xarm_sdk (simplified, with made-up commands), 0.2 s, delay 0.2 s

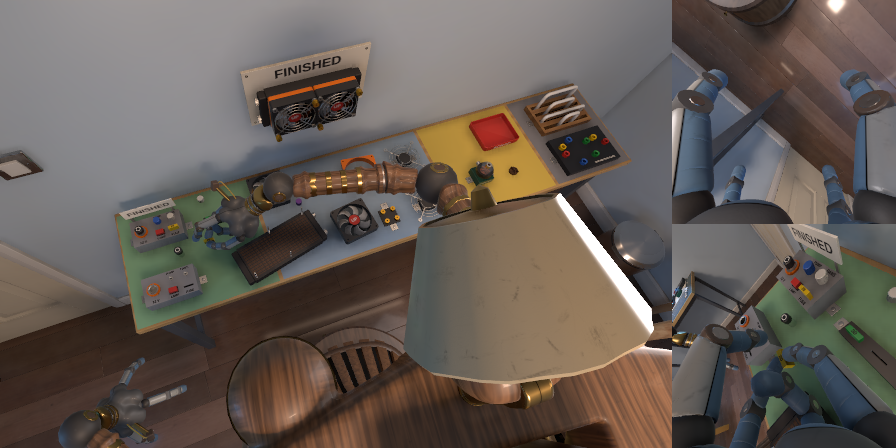R 547 403 951, -11 77 -62, 9 -62 -78, 0, tips 0 -45 179, 10 1 178, 0 -26 113, -13 1 180. L 168 680 733, 18 -17 -97, -98 -6 -17, 195, tips 0 110 179, 110 0 179, 0 -110 179, -110 0 179. Base. Camera 75 211 2048, 37 -15 -92, -23 -97 7
right.set_servo_cartesian([547.4, 403.2, 950.9, -128.5, 0.1, 8.1])
right.set_gripper_position(0)
right.move_thumb(0.0, -45.0, 179.1)
right.move_index(9.6, 0.5, 178.0)
right.move_middle(0.0, -25.6, 113.4)
right.move_ring(-13.1, 1.1, 180.1)
left.set_servo_cartesian([167.7, 680.4, 732.7, -170.1, -10.2, -88.3])
left.set_gripper_position(850)
left.move_thumb(0.0, 109.7, 178.8)
left.move_index(109.8, 0.0, 178.8)
left.move_middle(0.0, -109.8, 178.8)
left.move_ring(-109.8, 0.0, 178.8)
base.move(0.0, 0.0, 0.0)

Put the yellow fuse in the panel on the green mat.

right.set_servo_cartesian([475.3, 453.3, 960.8, -128.3, 0.5, 8.9])
right.move_index(-11.0, 0.3, 164.3)
right.move_middle(0.0, -25.7, 113.1)
right.move_ring(5.0, 0.7, 169.8)
left.set_servo_cartesian([167.8, 680.0, 733.0, -170.0, -10.2, -88.3])
base.move(-0.1, -0.1, 0.0)
